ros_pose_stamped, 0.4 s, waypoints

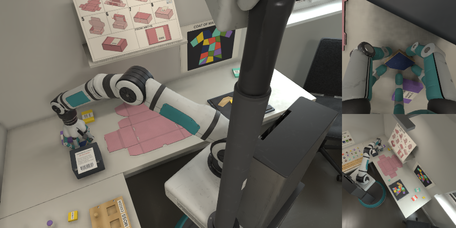R 687 291 816, 0 0 -100, 78 63 0, 56, tips 0 -35 146, 34 -11 147, 21 29 147, -21 29 147, -34 -11 147. Base. Camera -190 463 1688, 56 -48 -68, -69 -72 -6
pose: {position: {x: 0.6866, y: 0.2912, z: 0.8157}, orientation: {x: 0.430, y: 0.903, z: 0.000, w: 0.000}}
gripper: {position: 0.0557}
thumb: {thumb_x: 0.0000, thumb_y: -0.0353, thumb_z: 0.1463}
index: {index_x: 0.0340, index_y: -0.0114, index_z: 0.1470}
middle: {middle_x: 0.0211, middle_y: 0.0293, middle_z: 0.1469}
ring: {ring_x: -0.0211, ring_y: 0.0293, ring_z: 0.1468}
little: {little_x: -0.0342, little_y: -0.0109, little_z: 0.1467}
base: {forward: 0.0000, left: 0.0000, turn_left: 0.000}

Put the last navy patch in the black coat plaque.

pose: {position: {x: 0.6868, y: 0.2914, z: 0.8164}, orientation: {x: 0.434, y: 0.901, z: -0.002, w: 0.001}}
gripper: {position: 0.0450}
thumb: {thumb_x: 0.0000, thumb_y: -0.0302, thumb_z: 0.1464}
index: {index_x: 0.0280, index_y: -0.0094, index_z: 0.1470}
middle: {middle_x: 0.0181, middle_y: 0.0243, middle_z: 0.1469}
ring: {ring_x: -0.0181, ring_y: 0.0243, ring_z: 0.1468}
little: {little_x: -0.0292, little_y: -0.0099, little_z: 0.1467}
base: {forward: 0.0008, left: 0.0001, turn_left: 0.000}
